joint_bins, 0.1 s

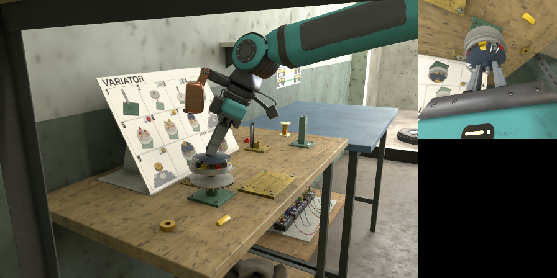R joints 25 -13 117 18 56 -42, 572 -173 121, 43 8 -90, -18 98 0, 24. Camera 455 563 344, 16 -95 -26, -99 -16 -2

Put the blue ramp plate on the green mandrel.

128 128 128 128 128 128 44
